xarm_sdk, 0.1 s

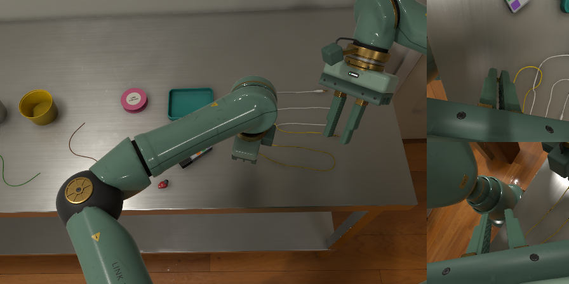R 475 -33 196, -63 32 -71, 69 64 -32, 22. L 524 114 68, 10 -1 -100, 94 -34 10, 6. Camera 178 182 811, 44 1 -90, -9 -99 -5
right.set_servo_cartesian([475.2, -32.7, 195.6, -155.4, -39.1, 116.8])
right.set_gripper_position(168)
left.set_servo_cartesian([524.1, 114.3, 68.2, 174.4, -1.3, 70.2])
left.set_gripper_position(43)

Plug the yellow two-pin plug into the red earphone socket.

right.set_servo_cartesian([488.8, -30.7, 180.0, -137.7, -40.3, 92.0])
left.set_servo_cartesian([516.6, 83.6, 110.2, 166.4, -3.6, 61.1])
left.set_gripper_position(3)
